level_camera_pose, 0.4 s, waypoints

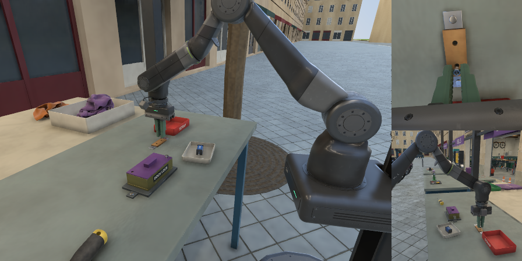R -141 368 859, 0 100 0, -91 0 42, 10. Base. Camera 404, 0 38 93, 100 0 0
R465592465500600500409500542010 B500500500

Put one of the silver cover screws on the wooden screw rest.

R465597465499600500410499543020
